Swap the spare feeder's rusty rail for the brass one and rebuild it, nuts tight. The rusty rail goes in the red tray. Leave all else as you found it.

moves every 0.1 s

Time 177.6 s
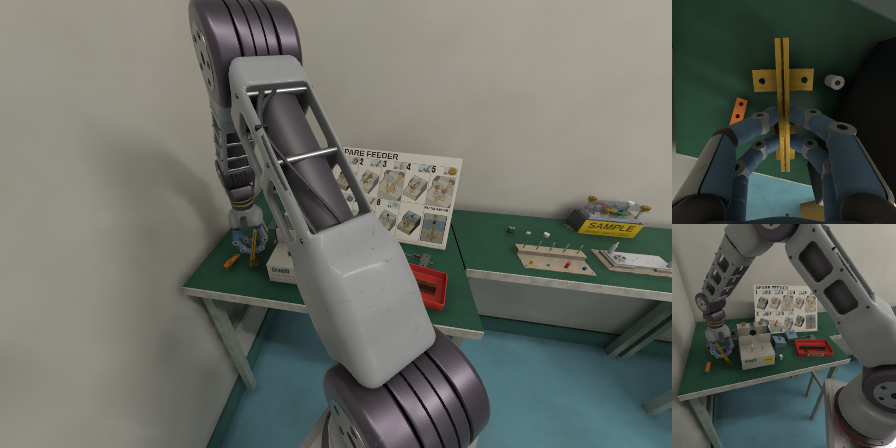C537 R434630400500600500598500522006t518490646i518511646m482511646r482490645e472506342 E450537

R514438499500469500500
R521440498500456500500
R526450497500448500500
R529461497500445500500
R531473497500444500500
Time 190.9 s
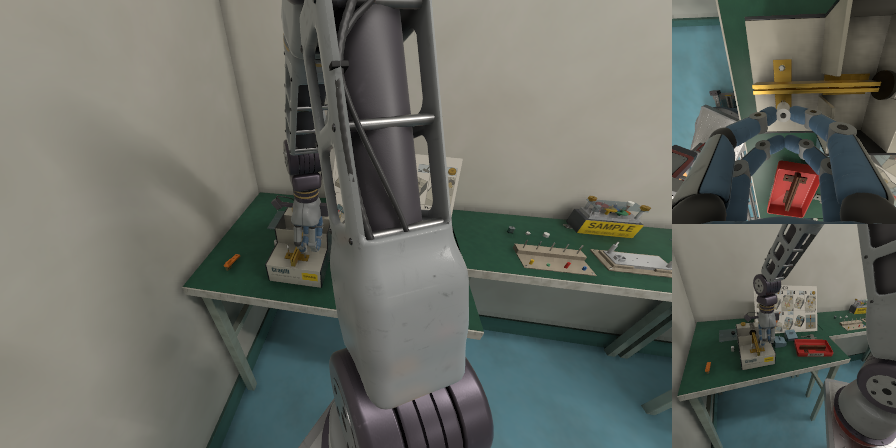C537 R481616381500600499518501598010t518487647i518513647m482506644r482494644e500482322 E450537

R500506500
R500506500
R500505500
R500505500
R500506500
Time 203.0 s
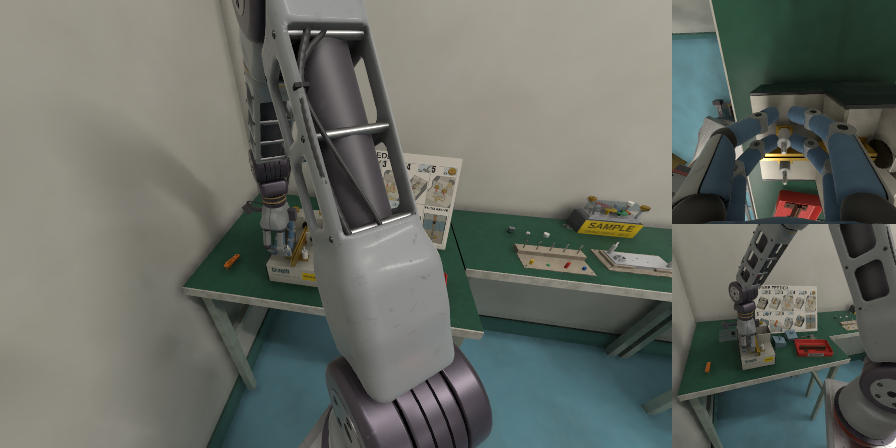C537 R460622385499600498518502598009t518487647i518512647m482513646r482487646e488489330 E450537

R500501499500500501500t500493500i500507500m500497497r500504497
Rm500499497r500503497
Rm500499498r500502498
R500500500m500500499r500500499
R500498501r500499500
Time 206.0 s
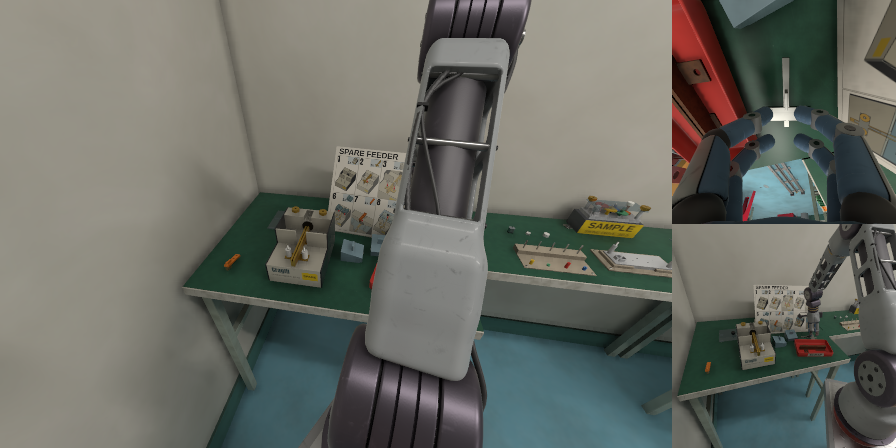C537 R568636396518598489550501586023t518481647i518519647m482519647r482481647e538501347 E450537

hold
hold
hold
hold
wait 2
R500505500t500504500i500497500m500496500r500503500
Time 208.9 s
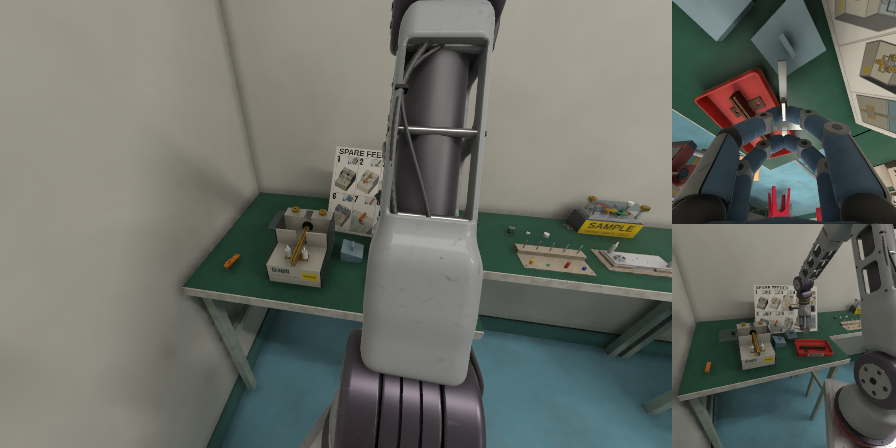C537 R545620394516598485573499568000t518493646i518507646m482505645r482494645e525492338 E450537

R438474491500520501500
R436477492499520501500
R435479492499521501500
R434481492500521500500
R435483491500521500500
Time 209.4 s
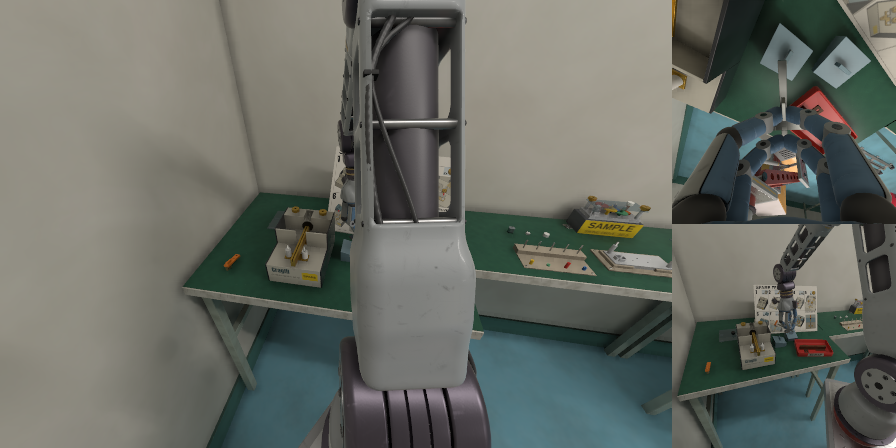C537 R512608389509598480592499538000t518493646i518507646m482505645r482494645e511486330 E450537

R434486492500522501500
R433490492500523501500
R433496492499524501500
R440505492499523501500
R451513494500522501500
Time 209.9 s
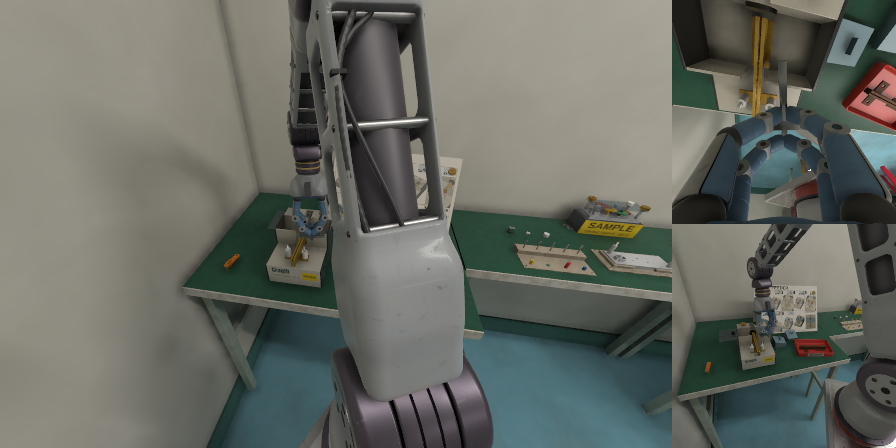C537 R479605385501598478600499500000t518493646i518507646m482505645r482494645e500485328 E450537

R469517497500516501500
R485518499500510500500
R496511500
R499504499500502501500
hold
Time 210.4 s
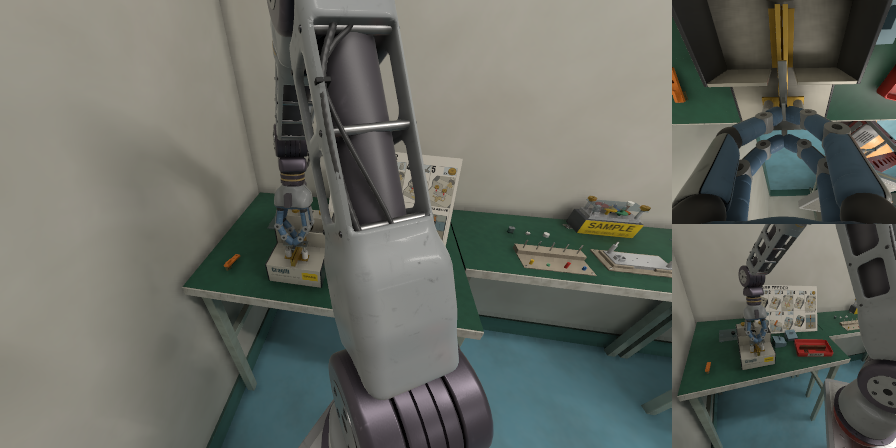C537 R470611384497598478599499483000t518493646i518507646m482505645r482494645e496488331 E450537

hold
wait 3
R500501501
R499501501499500499500
R499502501498500499500
R499504500
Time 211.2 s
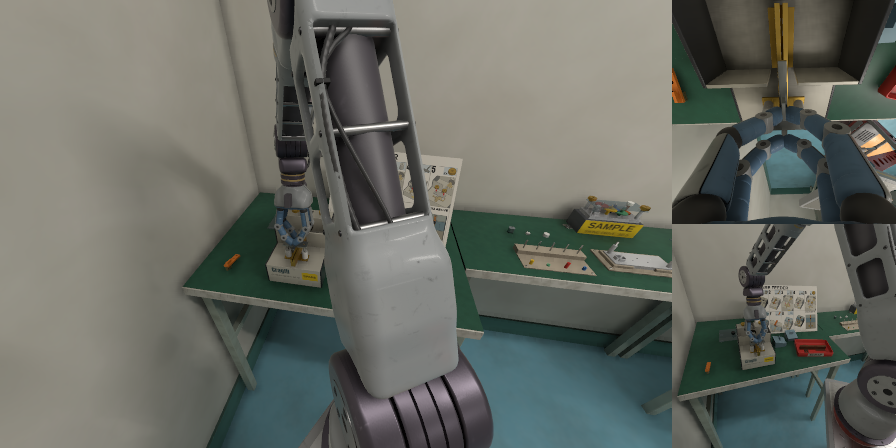C537 R470612384497597477599499483000t518493646i518507646m482505645r482494645e495488332 E450537

R500505500
R500505500
R500505501
R500506500
R500506500
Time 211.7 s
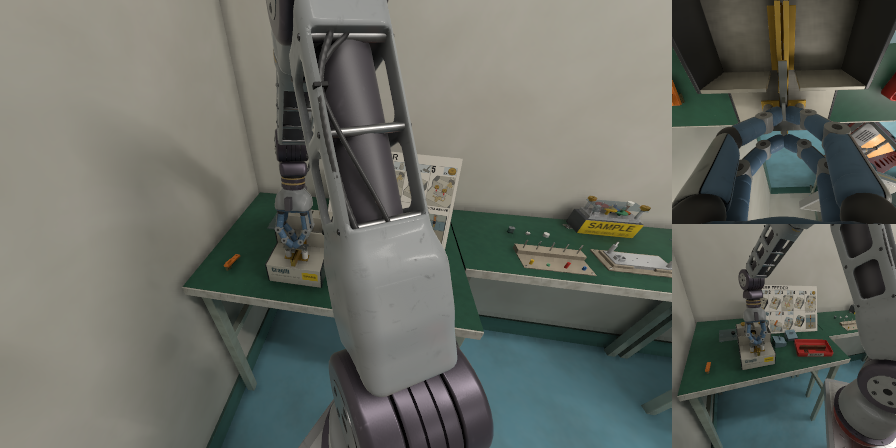C537 R470614384497597476599499483000t518493646i518507646m482505645r482494645e495490334 E450537

R500505500
R500505500
R500505500
R500504500
R500502500
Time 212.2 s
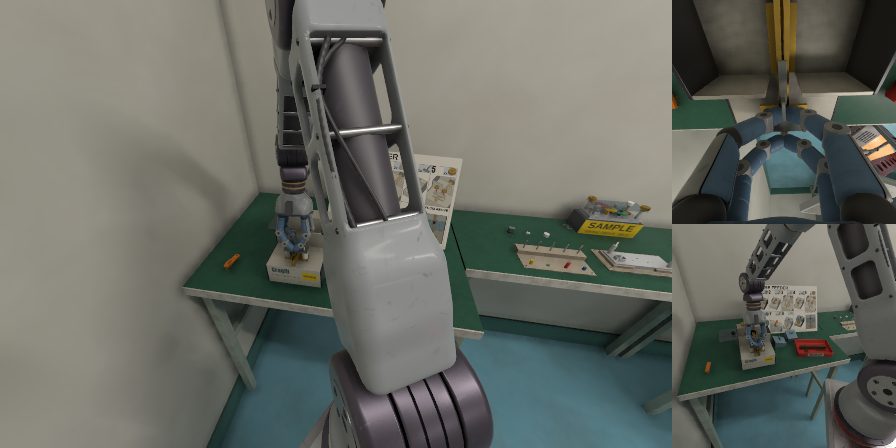C537 R470617384497597476599499483000t518493646i518507646m482505645r482494645e494491335 E450537

hold
hold
R500500500
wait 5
Rt500512494i500482490m500484491r500516491
Rt500504498i500493497m500494497r500506497
Rt500499500i500501500m500501500r500499500
hold
Rt500499500
R500500500i500500499m500500499r500500499
R500499500501500500500t500497500i500502500m500502500r500498500
R500498500t500493500i500507500m500508500r500493500
R500492500t500490500i500510500m500511501r500490501
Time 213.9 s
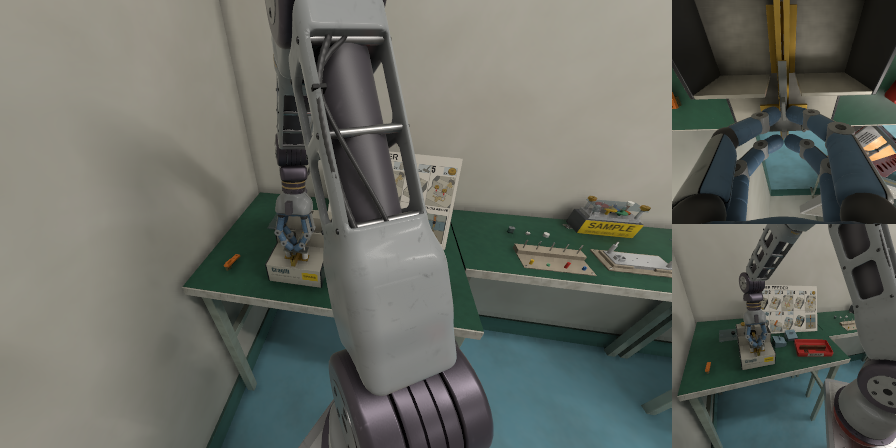C537 R470617385497597477599499483008t518488646i518512646m482509646r482490646e494490334 E450537

R500485500500499500500t500489500i500512500m500513501r500487501
R502479503500493500500t500489500i500512500m500513501r500487501
R504477507499484500500t500491500i500510500m500511500r500489500
R509479517499469500500r500493500
R514483525499455500500m500504500
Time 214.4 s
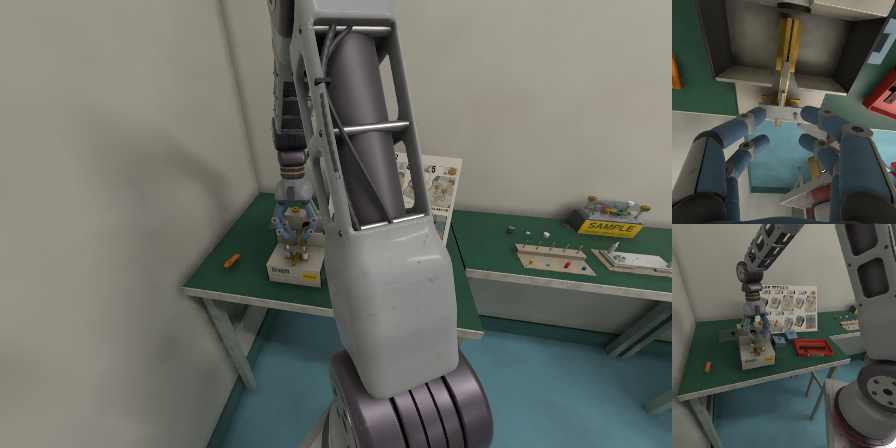C537 R472608386500597477600499498037t518473646i518527646m482525647r482474647e495488332 E450537

R518488532498447499500
R519491534498444499500
R520496535499443499500
R521498534499443499500
R520500533499443499500
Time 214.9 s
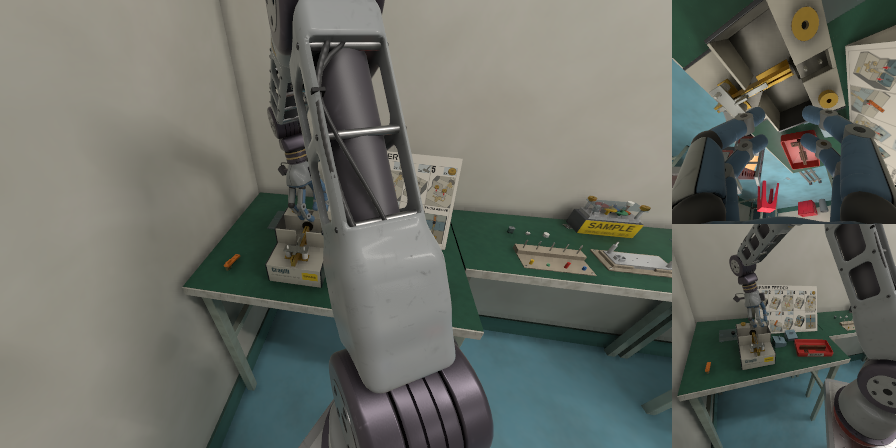C537 R483603405522597487551499586041t518472646i518528646m482528647r482472647e494492337 E450537

R519502532500444499500
R518504528501446499500
R515506523501450499500
R509505515501461499500
R505504507501475499500
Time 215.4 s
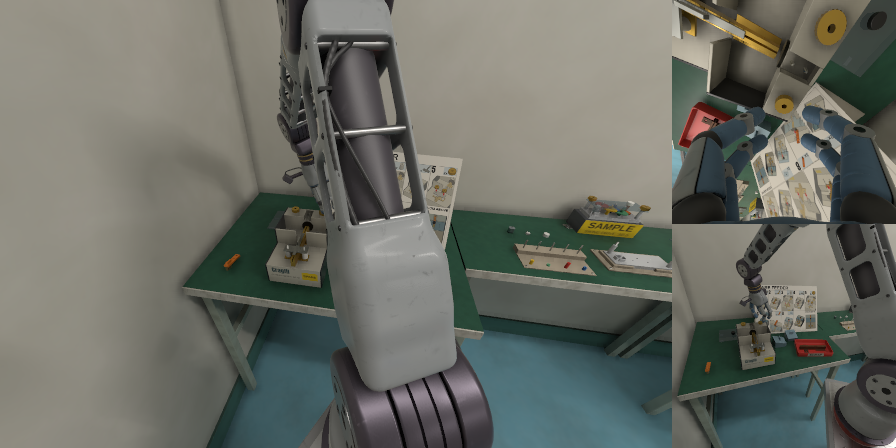C537 R491605419526596510466499594041t518472646i518528646m482528647r482472647e497492337 E450537

R502503503500488499500
R501501501500496500500
R500500500
hold
hold
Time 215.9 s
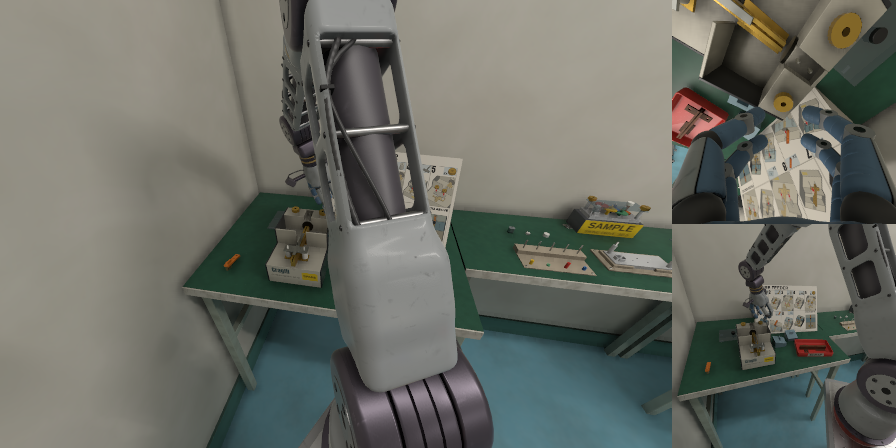C537 R492605419525596513456499590041t518472646i518528646m482528647r482472647e497491336 E450537

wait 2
R499505500500500499500t500503500i500497500m500496500r500503500
R498511499500501499500t500507500i500493500m500493500r500507500
R499513499t500510500i500490500m500490500r500510500
R500511499t500510500i500489500m500493500r500511500
Rt500505500i500495500m500495500r500505500
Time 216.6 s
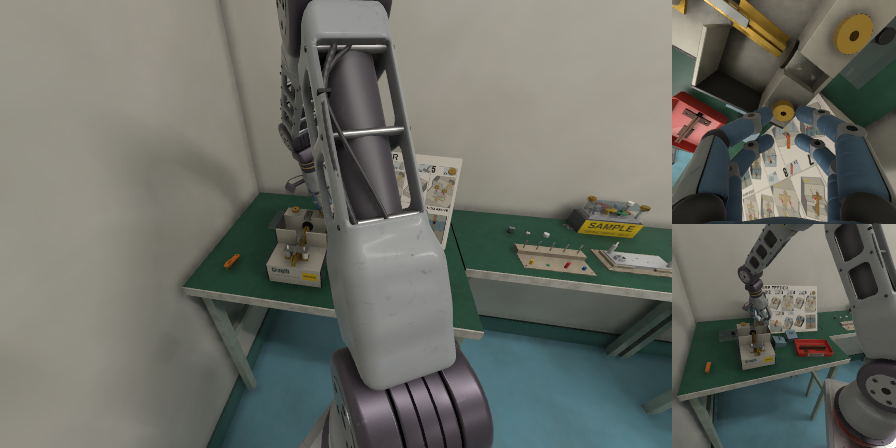C537 R491610419526596513456499590022t518482647i518519647m482519647r482481647e496493338 E450537

Rt500501500i500499500m500496500r500504500
R500501500t500504498i500494498m500494498r500505498
R500501500t500508497i500487496m500489496r500511496
Rt500511496i500483494m500486494r500514494
Rt500511496i500484494
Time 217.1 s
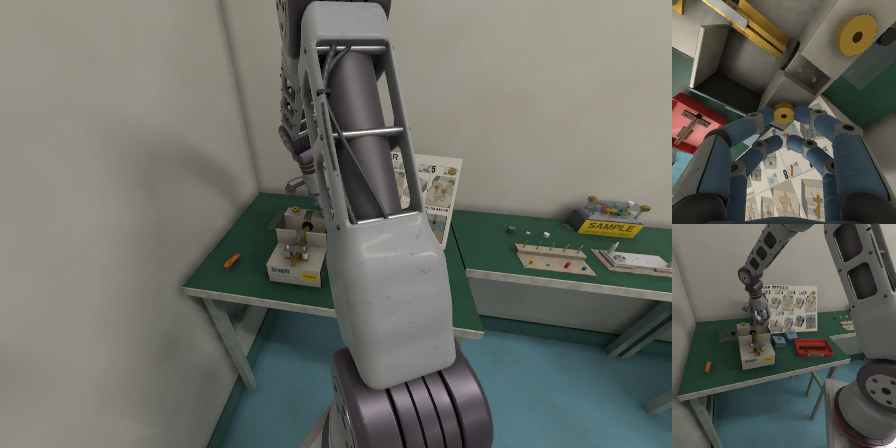C537 R491610419526596513456499590019t518483646i518518646m482510644r482490644e496493339 E450537

Rt500513495i500483493m500493497r500507497
Rt500512496
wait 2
R500494500500499500500
R499488498500496500500
R497486493500486500500
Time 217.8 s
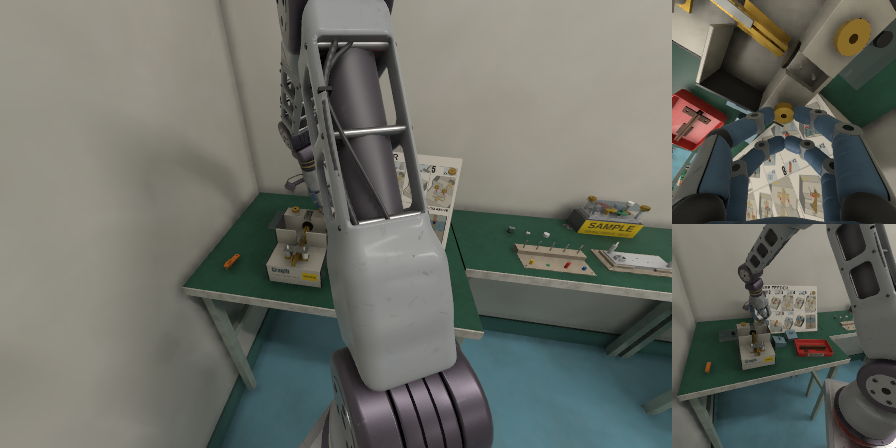C537 R491607418525596514453499588018t518483647i518517646m482506643r482494642e497492337 E450537

R494489486500473499500
R489493477500460500500i500484494m500495498r500505498
R486496470500452500500
R485499467500450500500
R485500468500450500500
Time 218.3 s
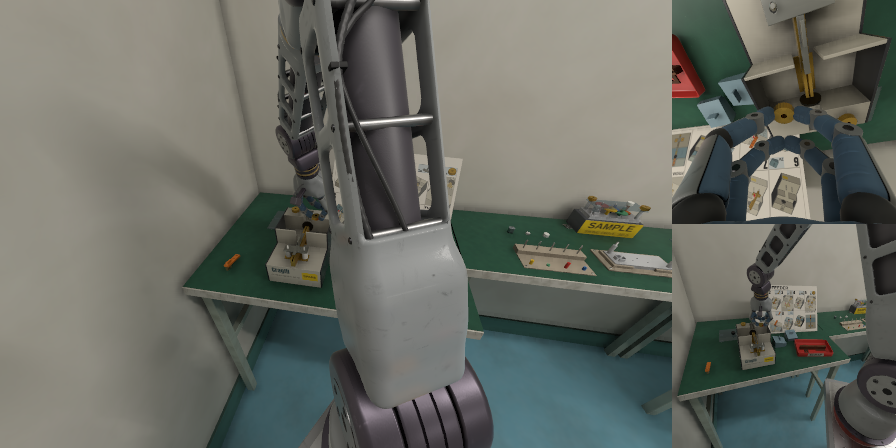C537 R484605406509595528405500532018t518483647i518517646m482506643r482494643e500482323 E450537

R486502471499454500500t500511496i500485495r500504499
R488503474499459500500
R489504477500462500500m500496499
R489504478500464501500t500510496r500503498
R490504479500465500500i500486495m500497499r500503499
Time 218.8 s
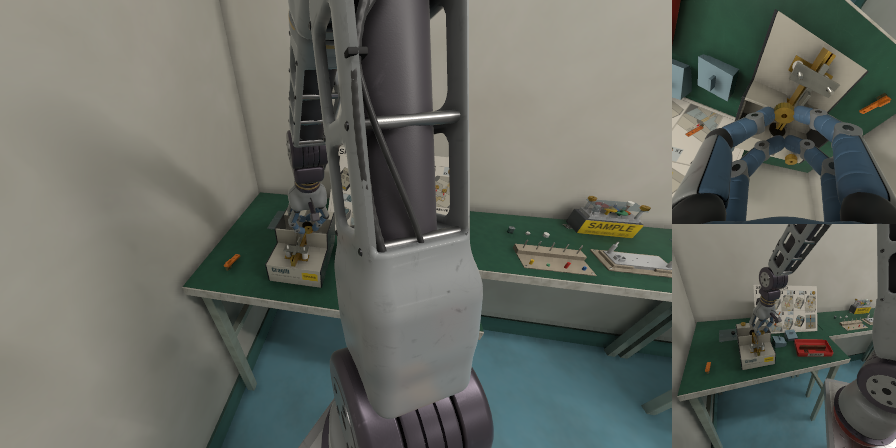C537 R477607393489595528407500463018t518484646i518518647m482507643r482494643e503478314 E450537

R490505480500465500500t500509497i500487495m500498499r500502499
R491506481500463500500t500508497r500501499
R491507483499462500500
R493507486500466500500i500488496
R495507492500474501500i500487495r500502499
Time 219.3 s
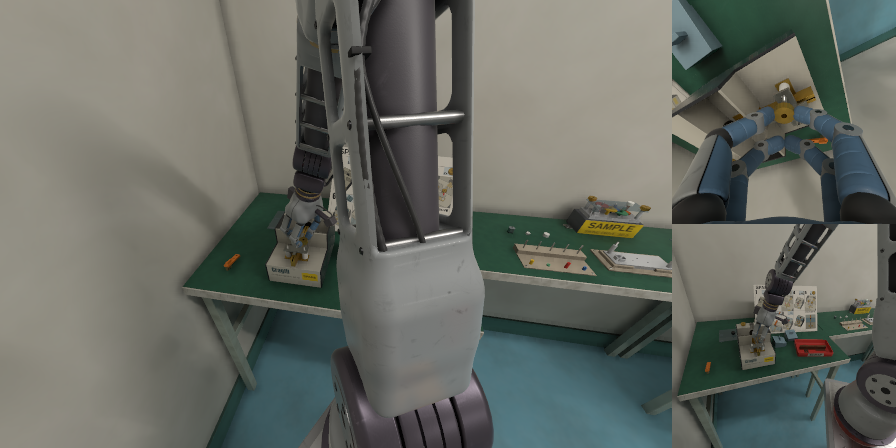C537 R473610384476595517445501417018t518483647i518518647m482507643r482493643e504478314 E450537

R498506496500484501500t500510497i500486495m500497499r500503499
Rr500504499
R500501499500498500500t500510496
Rt500509496i500487495m500498499r500502499
Rt500508497i500489496m500499500r500501500
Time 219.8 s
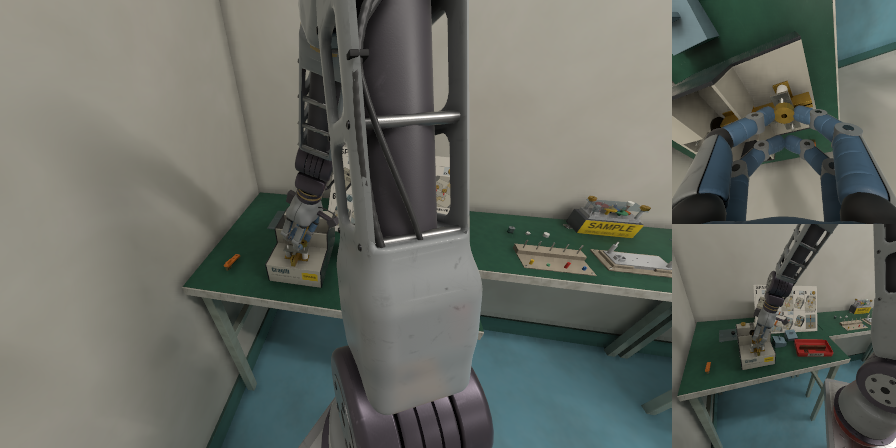C537 R472611383474595514453500412018t518483647i518518647m482507644r482493643e504479316 E450537

Rt500507497m500501500r500499500
Rt500508497m500499500r500501500
Rm500499499
Rt500509497i500487496m500497499r500503499
Rr500502499
Rm500498499
R500500501t500508497i500488496m500499499r500501499
R501501502500499500500i500489496
R502502502t500507497m500500499r500500499
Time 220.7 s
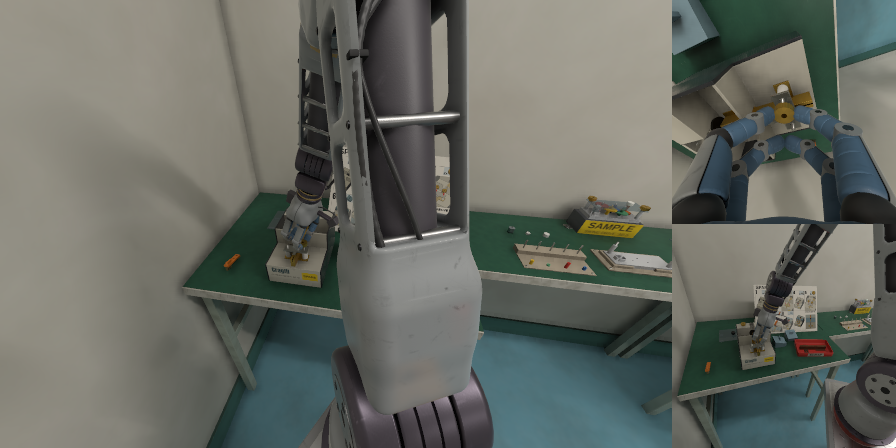C537 R473611384473595514453500412018t518483647i518518647m482507643r482493643e504479317 E450537

R501504501t500508497i500488496m500499500r500501500
R500505500t500509496i500487495m500498499r500502499
R500506499t500511496i500484494m500495498r500505498
R500505500
R500505500
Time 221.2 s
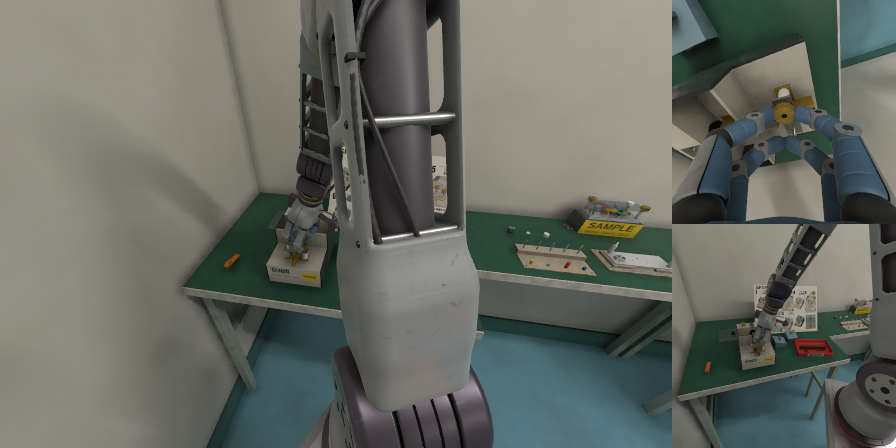C537 R473614384473595514454500411018t518484646i518518647m482506643r482494643e504480319 E450537

R500504500
hold
hold
Rt500510497i500485495m500497499r500503499
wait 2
Rt500509496i500487495m500498499r500502499
Rt500508497i500488496m500499500r500501500
Rt500507497i500489496m500500501r500500501
Rt500508497i500488496m500499500r500501500
hold
R500501501500504500500
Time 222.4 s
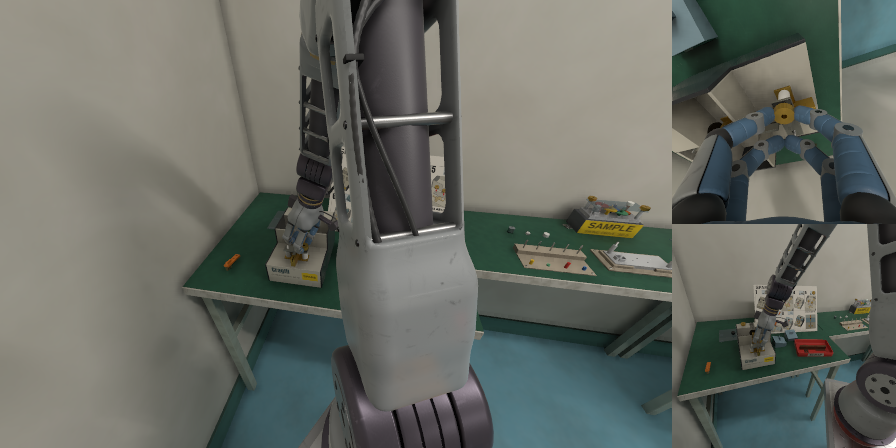C537 R473615384474595514453500412018t518484647i518518647m482507644r482493644e504480319 E450537

R500501501500514499500
R500501502500524499500
R501501502500528500500
R502501502500529500500
R502501502500529500500
